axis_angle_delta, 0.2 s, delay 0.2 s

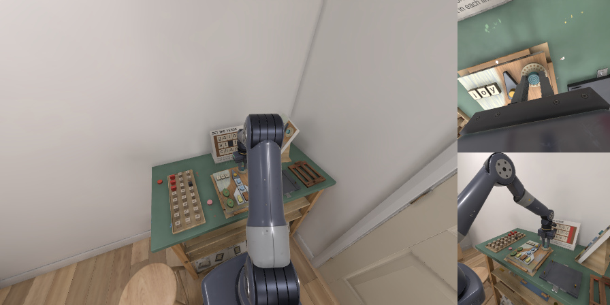R 569 -168 53, 0 -1 -100, 0 -100 1, 24. Base. Camera 20 123 702, 71 -26 -65, -35 -94 0

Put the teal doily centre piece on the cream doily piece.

position: 0.0 0.0 -0.4; rotation: 0.01 0.04 1.00 10.2; gripper: 0.0
base: 0.0 0.0 0.0
